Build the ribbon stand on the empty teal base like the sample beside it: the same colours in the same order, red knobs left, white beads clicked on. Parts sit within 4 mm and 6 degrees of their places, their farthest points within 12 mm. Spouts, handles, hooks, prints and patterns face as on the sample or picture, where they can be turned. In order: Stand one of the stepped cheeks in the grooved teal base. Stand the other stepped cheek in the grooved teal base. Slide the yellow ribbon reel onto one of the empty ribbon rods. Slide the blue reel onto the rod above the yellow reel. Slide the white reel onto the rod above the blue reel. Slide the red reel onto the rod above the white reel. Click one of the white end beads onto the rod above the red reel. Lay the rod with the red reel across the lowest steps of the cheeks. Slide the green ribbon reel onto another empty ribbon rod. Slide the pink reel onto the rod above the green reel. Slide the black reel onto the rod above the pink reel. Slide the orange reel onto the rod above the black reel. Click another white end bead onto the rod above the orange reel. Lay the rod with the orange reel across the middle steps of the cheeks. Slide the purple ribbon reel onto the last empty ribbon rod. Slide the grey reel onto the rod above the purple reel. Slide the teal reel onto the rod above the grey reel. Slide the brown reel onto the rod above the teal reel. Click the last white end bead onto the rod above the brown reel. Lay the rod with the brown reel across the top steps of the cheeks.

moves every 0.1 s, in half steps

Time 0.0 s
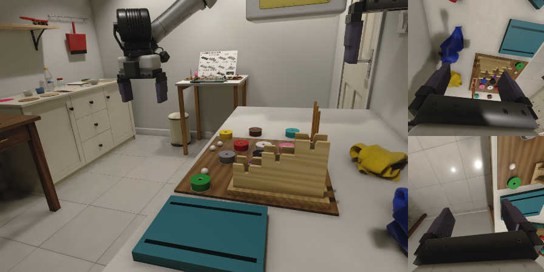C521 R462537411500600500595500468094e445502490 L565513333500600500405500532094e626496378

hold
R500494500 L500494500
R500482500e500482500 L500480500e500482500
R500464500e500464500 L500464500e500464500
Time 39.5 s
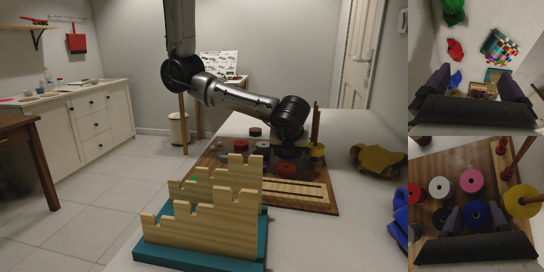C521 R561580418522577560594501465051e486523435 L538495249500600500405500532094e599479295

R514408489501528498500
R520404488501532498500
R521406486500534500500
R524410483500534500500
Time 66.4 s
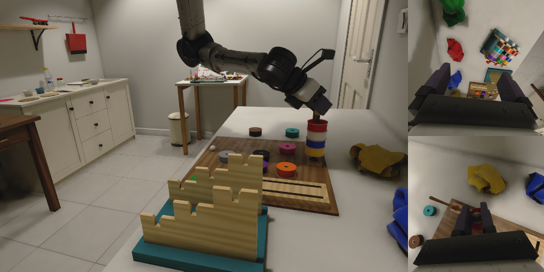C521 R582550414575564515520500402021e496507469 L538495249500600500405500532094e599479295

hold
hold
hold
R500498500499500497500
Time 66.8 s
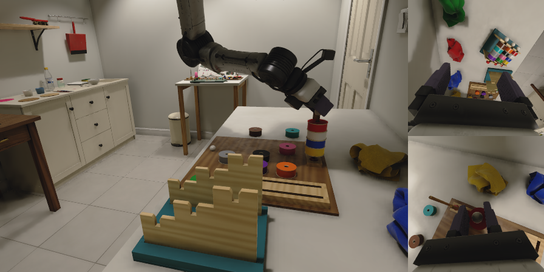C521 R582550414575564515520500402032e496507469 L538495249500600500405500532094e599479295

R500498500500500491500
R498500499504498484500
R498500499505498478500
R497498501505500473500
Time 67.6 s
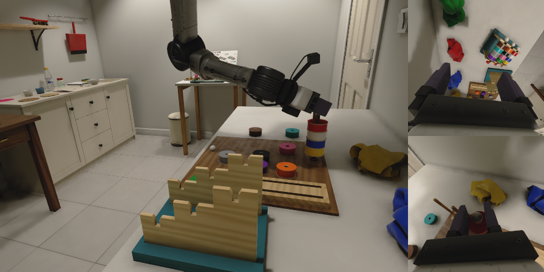C521 R581549414589542518520499402032e488510465 L538495249500600500405500532094e599479295

hold
R502500501500500500468
R500500500
hold
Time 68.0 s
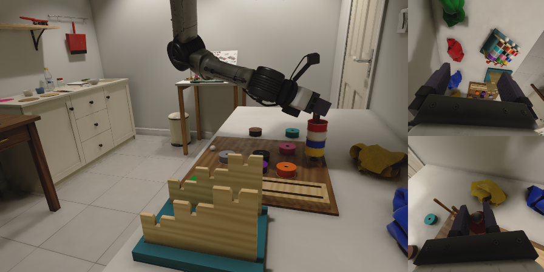C521 R581549414589542518520499402024e488510465 L538495249500600500405500532094e599479295

hold
hold
hold
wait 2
R502482501
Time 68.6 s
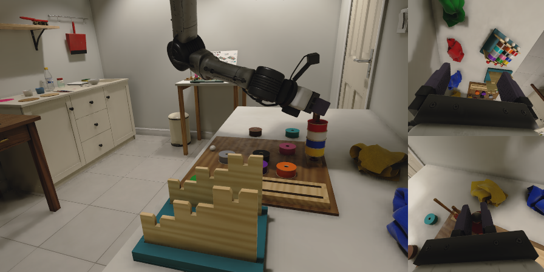C521 R581549414589542518520499402021e488510465 L538495249500600500405500532094e599479295

R498464499502500501500
R488454492505502503500
R474454480509504505500
R450466458516510508500
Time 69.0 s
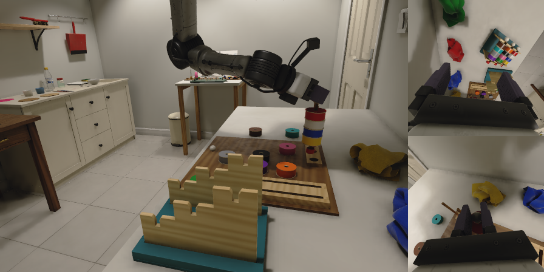C521 R577540411588544518518505402021e488508467 L538495249500600500405500532094e599479295

R427484440524514510500
R416496432530514511500
R413500428530514511500
R415500429530516511500
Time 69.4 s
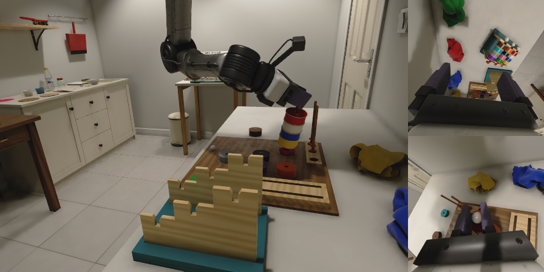C521 R559538396586547518506527404021e482511461 L538495249500600500405500532094e599479295

R415500429531516509500
R414500431531516509500
R415502429531514509500
R415502429532514508500
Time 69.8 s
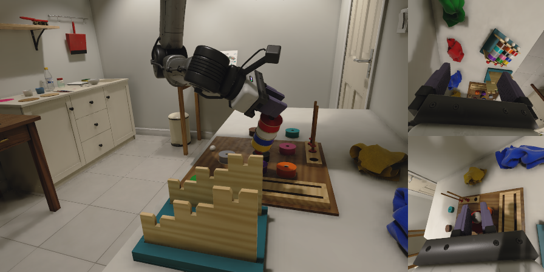C521 R541539381585548520493549413021e475516450 L538495249500600500405500532094e599479295

R417500430533516506500
R416500432533516506500
R416500432531516505500
R415498429531516505500
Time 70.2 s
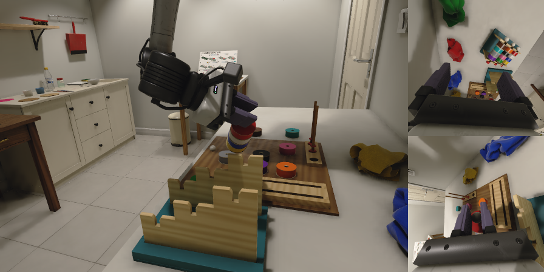C521 R522538366586546521481568429021e468518438 L538495249500600500405500532094e599479295

R415498429532514503500
R415500429533514501500
R417500430533516501500e440486433
R418502433531516500500e436480433
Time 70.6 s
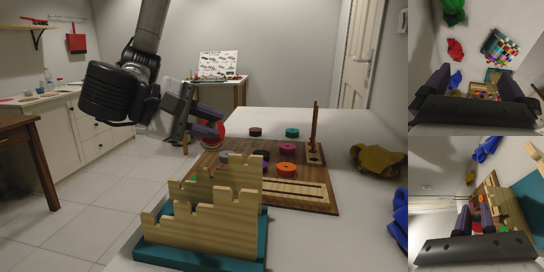C521 R504538351588542522473582450021e458518423 L538495249500600500405500532094e599479295

R415506434532516499500e436474433
R425518436533516497500e450478436
R433530443534516495500e458476438
R444548451534516495500e478484442
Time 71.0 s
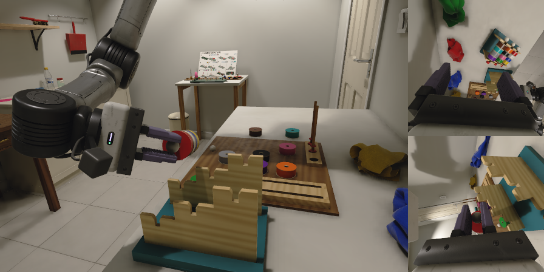C521 R488543337592533521472593476021e447513410 L538495249500600500405500532094e599479295

R450564458533516497500
R463578467534516495500
R474584475531516496500
R485572485524512497500
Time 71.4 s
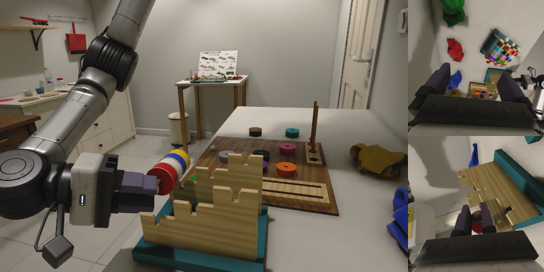C521 R481559331595525518474597501021e449512397 L538495249500600500405500532094e599478295

R493548492514506498500
R497526496507502499500
R498508499
hold
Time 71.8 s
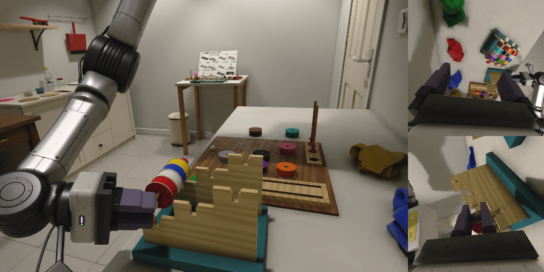C521 R480564330596523517475597506021e452512391 L538495249500600500405500532094e599478295

hold
hold
hold
hold
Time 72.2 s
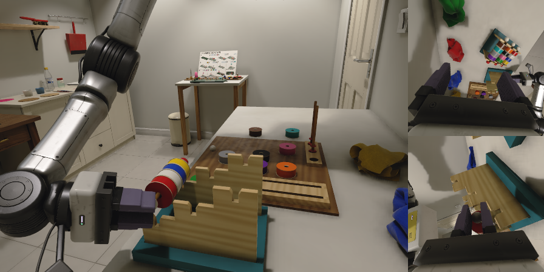C521 R480564330596524517475597506021e452512391 L538495249500600500405500532094e599478295

hold
hold
hold
hold
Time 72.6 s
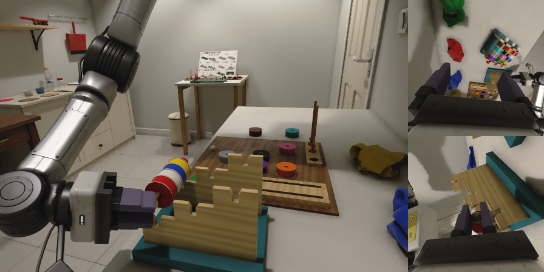C521 R480564330596524517475597506021e452512391 L538495249500600500405500532094e599478295

hold
hold
hold
hold
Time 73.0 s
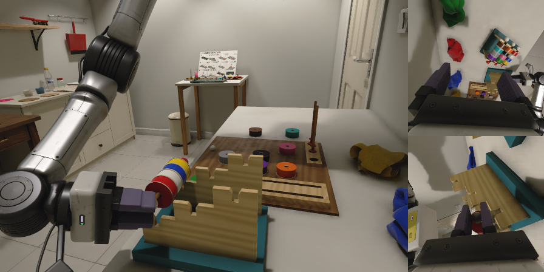C521 R480564330596524517475597506021e452512391 L538495249500600500405500532094e599478295

hold
hold
hold
hold
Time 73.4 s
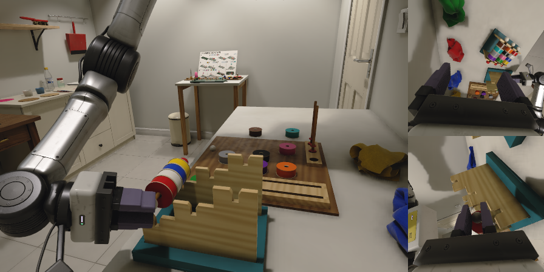C521 R480564330596524517475597506021e452512391 L538495249500600500405500532094e599478295

hold
hold
hold
hold
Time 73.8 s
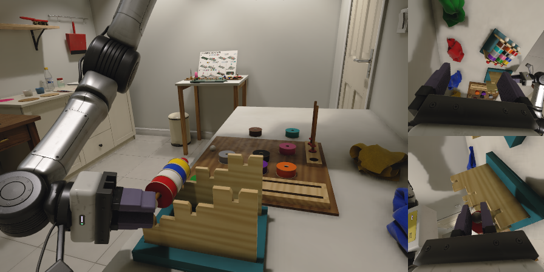C521 R480564330596524517475597506021e452512391 L538495249500600500405500532094e599478295

hold
hold
R500508504495502502500
R500516509489502503500
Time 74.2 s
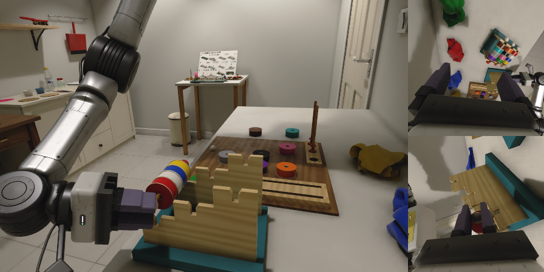C521 R480564330596524516475597505021e452512392 L538495249500600500405500532094e599478295

R502514514
R502504514
R502500510
R501500503
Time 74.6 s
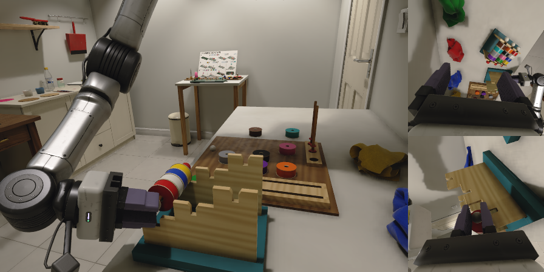C521 R481566333595526515474596502021e452513395 L538495249500600500405500532094e599478295

R498500495
R496500487
R495500484
R496500487
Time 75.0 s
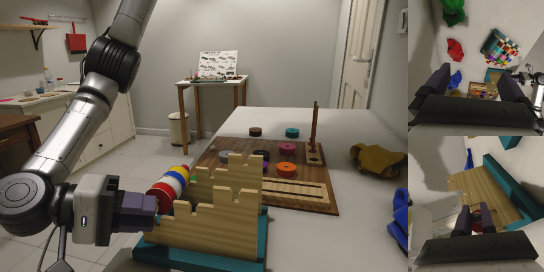C521 R480566331595526515474596502021e452513392 L538495249500600500405500532094e599478295

R499500493
hold
hold
hold
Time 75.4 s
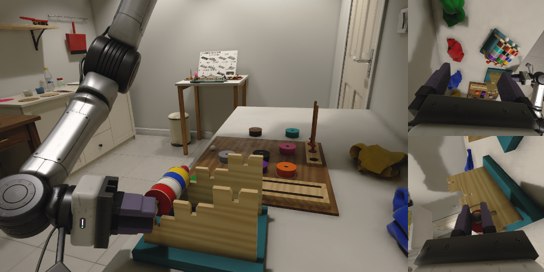C521 R480566330595526515474596501021e452513391 L538495249500600500405500532094e599478295

hold
R500502500
R500510500505500498500
R500520500508500497500
R500526500508500497500
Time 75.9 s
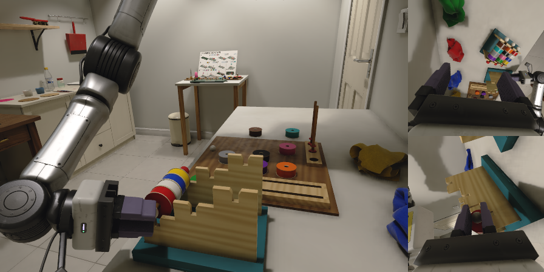C521 R480569330596524516475597505021e453512389 L538495249500600500405500532094e599478295

R499528502507500499500
R499528502
R500524500
R500518500
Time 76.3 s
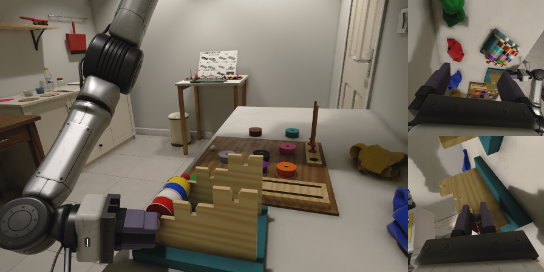C521 R480574330596523516475597507021e456512382 L538495249500600500405500532094e599478295

R500512500500500500512
hold
hold
hold
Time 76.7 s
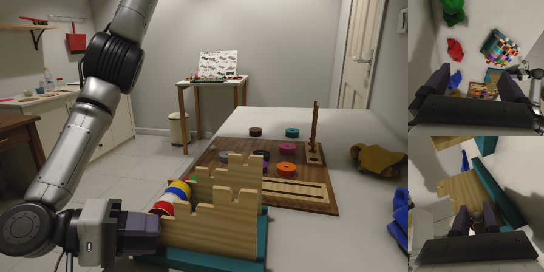C521 R480576330596523516475597507033e457511380 L538495249500600500405500532094e599478295

hold
hold
hold
hold
